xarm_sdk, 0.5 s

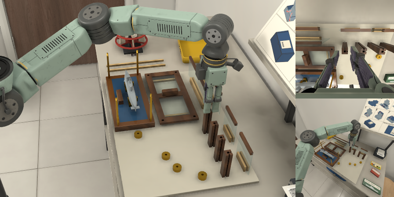R 828 -38 130, 0 0 -100, -2 -100 0, 32. Base. Camera 458 -913 891, 16 76 -62, 98 -20 0
arm.set_servo_cartesian([827.5, -38.5, 129.8, -179.9, 0.0, -1.1])
arm.set_gripper_position(230)
base.move(0.0, 0.0, 0.0)

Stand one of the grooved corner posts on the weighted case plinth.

arm.set_servo_cartesian([828.3, -38.9, 107.0, -179.9, -0.2, -1.1])
